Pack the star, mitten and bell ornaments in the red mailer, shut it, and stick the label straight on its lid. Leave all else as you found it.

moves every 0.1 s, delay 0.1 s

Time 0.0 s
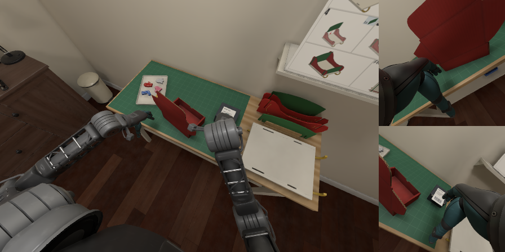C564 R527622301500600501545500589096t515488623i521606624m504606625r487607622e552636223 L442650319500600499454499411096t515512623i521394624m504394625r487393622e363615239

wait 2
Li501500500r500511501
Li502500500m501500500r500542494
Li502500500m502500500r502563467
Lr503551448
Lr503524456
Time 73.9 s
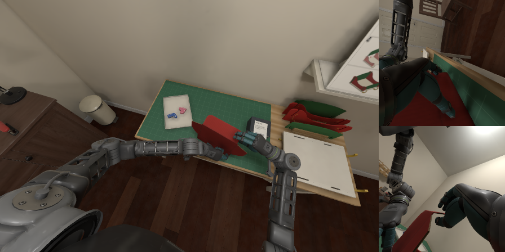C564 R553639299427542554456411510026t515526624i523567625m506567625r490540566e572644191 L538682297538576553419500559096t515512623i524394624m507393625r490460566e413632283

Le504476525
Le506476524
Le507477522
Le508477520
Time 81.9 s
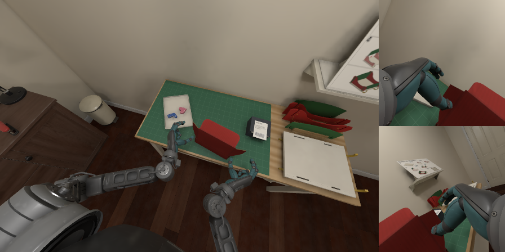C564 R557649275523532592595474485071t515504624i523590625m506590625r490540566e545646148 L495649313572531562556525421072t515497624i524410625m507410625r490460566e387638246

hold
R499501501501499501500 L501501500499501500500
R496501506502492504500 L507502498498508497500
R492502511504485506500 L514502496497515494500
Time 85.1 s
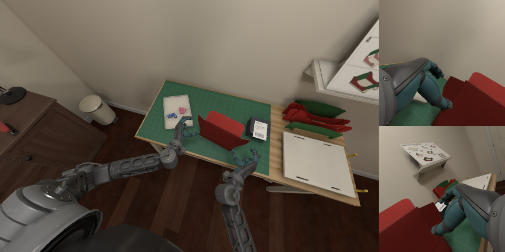C564 R566653288509540591598479500070t515504624i523586626m506590625r490540566e558647157 L503654325576540551546521414071t515497624i523413626m507410625r490460566e391638255

R543501506496507493500i500502500e515498511 L486502540504492507500
R541502510496506494500 L491502539504493506500
R531501516498504496500 L501501533503495504500
R519500520499502498500 L510500525
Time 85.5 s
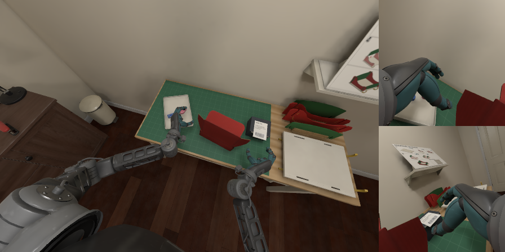C564 R584655290522544587595469492071t515504624i523590626m506590625r490540566e564647161 L496655342566544562553531421072t515497624i523410626m507410625r490460566e394638260

R508500515 L509500514500499501500
R502500506
hold
hold
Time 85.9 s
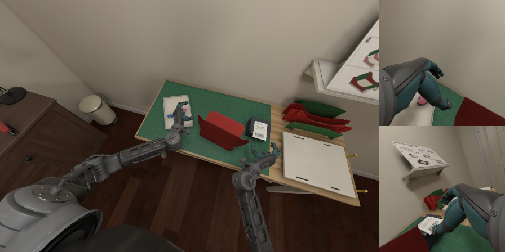C564 R590655296524544586594467491072t515504624i523590626m506590625r490540566e565647167 L499655349563544564555533423072t515497624i523410626m507410625r490460566e400640263

R498499508500501500500 L508499504
R496499516 L515499507500501500500e513502509
R495499520 L519499508
R495500519 L518499507500501500500
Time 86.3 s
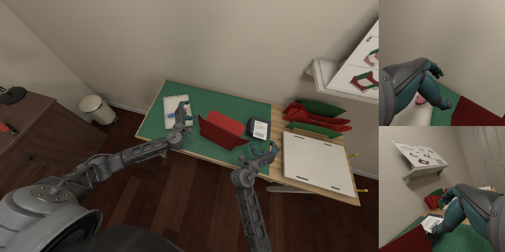C564 R589655299525544586594467490072t515504624i523590626m506590625r490540566e563648171 L502655350564544563554533423072t515497624i523410626m507410625r490460566e402640264

R495500517 L518500505
R496500518501498501500 L519500505500502499500t501500500
R495501518501496502500t501498500 L519501505499504498500
R495501518502494503500e507498510 L519501504498506497500
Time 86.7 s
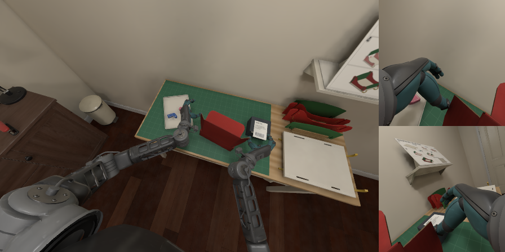C564 R587655307524544587594468491071t514505624i523590626m506590625r490540566e561649178 L510655353565544562553532422071t514496625i523410626m507410625r490460566e410641267

R493501517502492503500 L519501502498508497500
R492501516502492503500t501498500 L519501500498509496500
R489501515502492504500 L518501497498508496500
R487501514502492504500 L518501495498507497500t501502500e504497506
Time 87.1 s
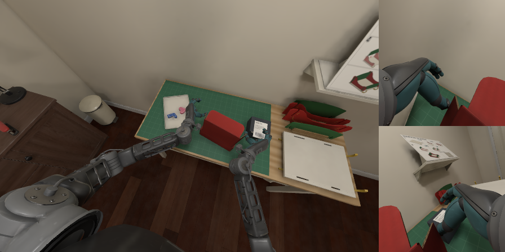C564 R584655314513542590596472500071t515504625i523590626m506590625r490540566e564648182 L518655354573542553545528415070t514496625i523410626m507410625r490460566e412641269

R487501513502493503500 L518501494497507497500
R487501512502493503500 L517501494498507497500t502502499
R485501511502493503500 L516501492498508497500
R485501509502493503500t501499499 L516502490498508497500
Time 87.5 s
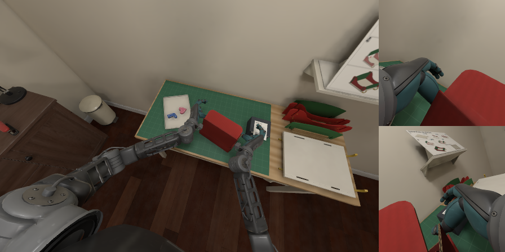C564 R577656320500540592597477510072t515503625i523590626m506590625r490540566e565648184 L526655351580540544537523410071t515496624i523410626m507410625r490460566e415640271

R485501509502493503500 L515501490498507497500t501502500
R486501507501494503500 L513501490498506497500
R491501504501496502500t501500500e503499502 L508500493499504498500
hold
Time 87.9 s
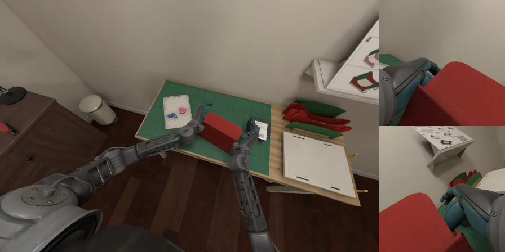C564 R571656324489537592596481519073t515502624i523590626m506590625r490540566e565647186 L533656347586537534528519406072t516497624i523410626m507410625r490460566e416640272

R500500500 Lt500501500
hold
Lt499500500
L500500500500500500500
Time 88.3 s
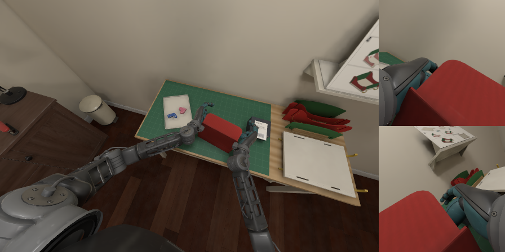C564 R570656324487537592596481521073t516503624i523590626m506590625r490540566e565647186 L533656346587537532527519406073t516498624i523410626m507410625r490460566e416640272

R497500500500499500500t500501501 L500500499500501500500
R495500499500498500500 L500500497500502500500
R493500498500497500500 L501501496500503500500t500499501
R492500498499497500500 L501501496500504500500
R493500499499497500500t499500500 L501500497500503500500
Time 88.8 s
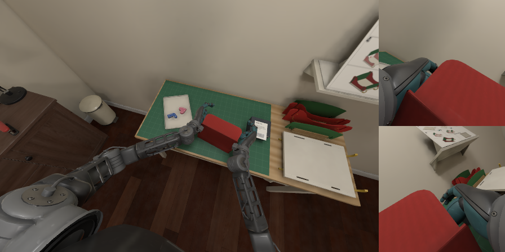C564 R568656324484537592595481524071t516504625i523590626m506590625r490540566e566647185 L534656345588537529524519405072t515497624i523410626m507410625r490460566e415640272

R495500500500498500500 L500500498500502500500
L501500498
Lt500500499
R500500500500500500500t500499499
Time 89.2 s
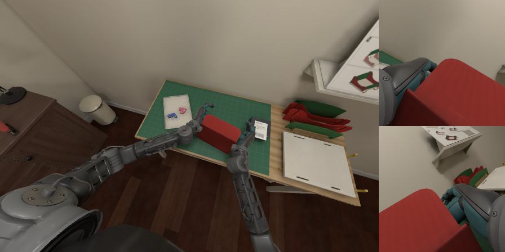C564 R566656323481537591594481527071t515504625i523590626m506590625r490540566e567647184 L534656344589537526520519404071t515496625i523410626m507410625r490460566e413639272

hold
R500500500
Lt500502500
R502500498500501500500t501499500 L498500501500499501500
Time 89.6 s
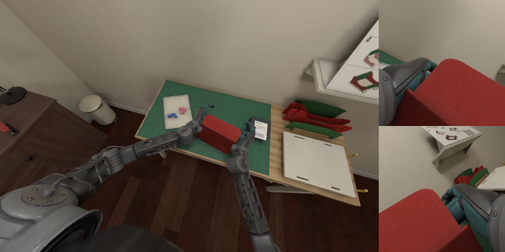C564 R566656323481537591594481527072t514504624i523590626m506590625r490540566e567647184 L534656344589537526520519404070t515496624i523410626m507410625r490460566e413639272

R512499489499506498500 L485499507501494502500e493498501
R524498478498513495500 L469498513503488504500e486498497
R534497468497518493500 L454498519505483506500e483499493
R541497461496522492500e496502480 L446497523506480507500e483499491
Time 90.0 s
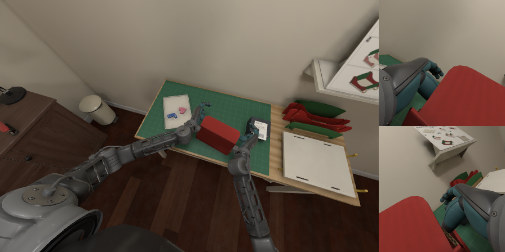C564 R571655319490539592596478519072t515503624i523590626m506590625r490540566e566647181 L527655347586539534528521406072t515497624i523410626m507410625r490460566e410639272

R543497460496523492500e496501483 L446497524506479507500e485499492
R539497464497520492500 L451496520505481506500e488499493
R518496470499513495500 L464495504503488503500e486499491
R495494474502506498500 L478495484502495499500e482499487
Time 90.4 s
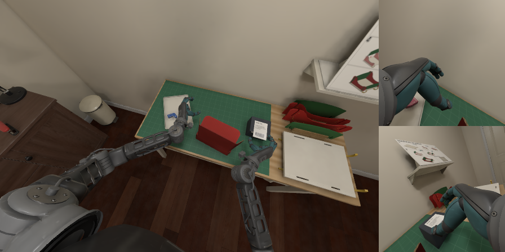C564 R590654303523543588594468491072t515503624i523591626m506590625r490540566e565648173 L504654357568543559550532420072t515497624i523410626m507410625r490460566e403638269

R480493471503502500500 L482493470e478498483
R474493469503500500500 L482492463501499497500e475496480
R468494472504500501500 L487493459501500495500e478497479
R463495479505500502500 L495495457501501494500e485500479
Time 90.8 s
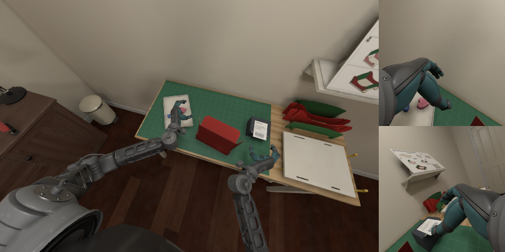C564 R584651290528540588593467486072t515503624i523591626m506590625r490540566e562647163 L495651346566540563554533423072t515497624i523410626m507410625r490460566e394637262

R459497487506499503500 L505497457500501494500e494504480
R460499494506498503500 L512499459499502494500e501506481
R466500497505498503500 L513499466499502494500e504506484
R474501498503498502500 L510500475500501495500e503505488
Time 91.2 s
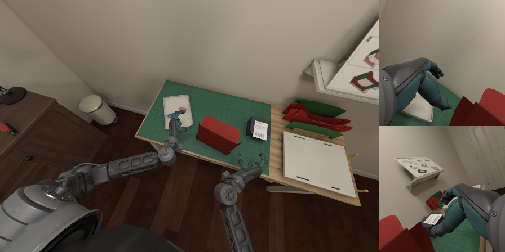C564 R568649284525534591595472484072t515503624i523591626m506590625r490540566e555648157 L496649328570534562556528422072t515497624i523410626m507410625r490460566e391638253

R485500499502499501500 L506500486500501497500
R495500500
hold
hold
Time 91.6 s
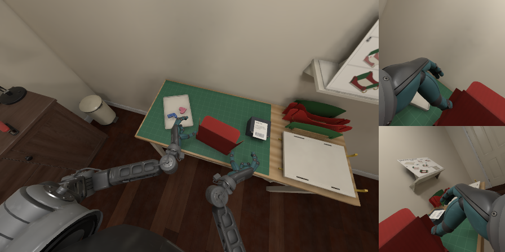C564 R561649283523531592595475484072t515503624i523591626m506590625r490540566e551648157 L499649321573531561556525421072t515497624i523410626m507410625r490460566e391640250

R495501508502492503500 L509501498498507497500
R490502516503485506500 L518503496497513494500
R488502521504484506500 L524503495497513494500
R487502522503488505500 L525503495497509496500
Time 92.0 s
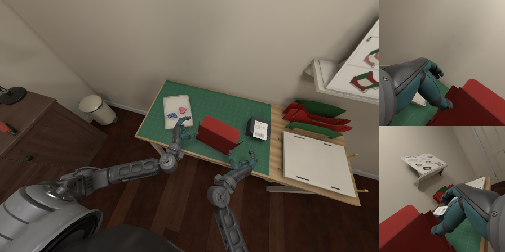C564 R558650286512530595598479494072t515503624i523591626m506590625r490540566e555648157 L503650320579529553549521416072t515497624i523410626m507410625r490460566e391639252

R487503519501499501500 L522502495499500499500
R487501516499508498500 L518502496501493502500
R489500514499503499500 L516500498501497501500e520510500
R493499513500495502500 L515499500499505499500e506501509
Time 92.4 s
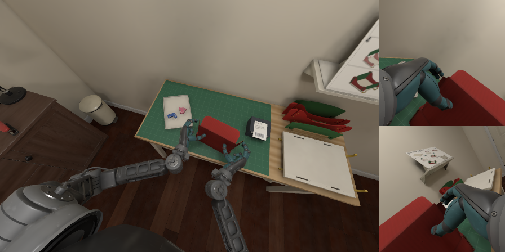C564 R552650294507528596598481498072t515503624i523591626m506590625r490540566e551650164 L512651318581528551548519414072t515497624i523410626m507410625r490460566e399643251

R497500513500492504500 L514499503497508498500i501500500e501497511
R497501514498493504500i501498500 L513501504495507500500
R498503515496494504500 L513502505494505502500i501501500
R499503515495496505500 L514503507494504502500t500499500i500502500
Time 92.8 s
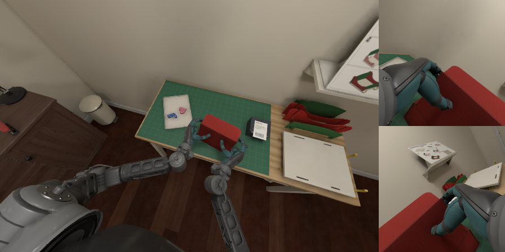C564 R550651300498529596599485506073t515503624i524592626m506590625r490540566e552650168 L519651319585529544541515410073t515497624i524408625m507410625r490460566e401643254

R502504514494498505500t500501500i500497500 L513504508493503503500
R503506513494498505500 L510505509493502503500i500503500
R505506513494498505500i499497500e505500514 L508506511493501504500i500503500
R507507512493499505500i499497500e506500514 L507508512492501504500i500503500
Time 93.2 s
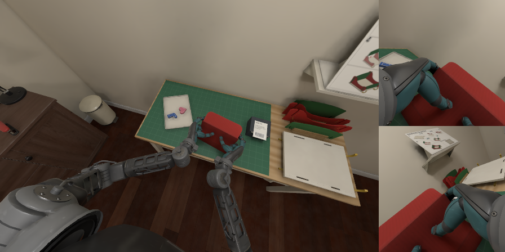C564 R550653306492536593599493511072t515503624i524591625m506590625r490540566e552651173 L524653322586536537537507407072t515497624i524408625m507410625r490460566e405643258

R508509511492499505500 L506509512492501504500
R508510509492498505500i500497500 L505510512492502504500i499504501
R509511508493498505500i500497500 L504510511492502504500r501500500
R509511508493499505500 L503510511492502504500e504494515
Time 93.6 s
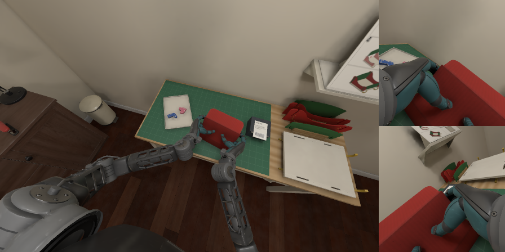C564 R553656310487545588599502514072t515503624i524590625m506590625r490540566e555650178 L526657326584545530535498406072t515497624i524409625m507410625r490460566e408642264

R508511507493499506500 L502511511492501503500e503494514
R508512506493498506500t499501501 L501512511492501503500
R509512505493498506500t499502501 L501513509492502504500i500501500
R508512504494498505500t499502501 L501512508492502503500
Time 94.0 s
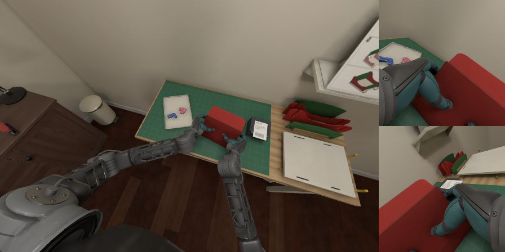C564 R556662313481552583598512515073t516502624i524589625m506590625r490540566e557650182 L527662331582552523533489406071t515497624i523411626m507410625r491460566e410640269

R504508503496499503500t499503500 L500507505495501502500i500500499r499500500
Rt499503500i500499501
hold
Ri499499501
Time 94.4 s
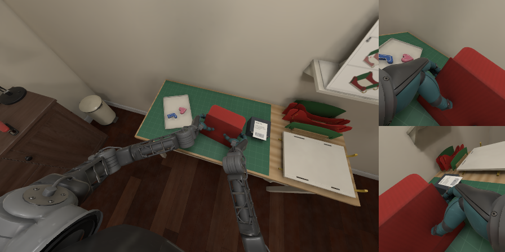C564 R558665314477556579597517516072t515503625i524589625m506590625r490540566e559649184 L527665333581556517532483407072t515497624i524411625m507410625r490460566e411639272

Ri499499500 Li500500501
R500500499t500502500 L499500500
R503499490i500501500m500499500 L490499498
R507497480500500501500t501505500i500499500m500497500r500500499 L479497495499500499500
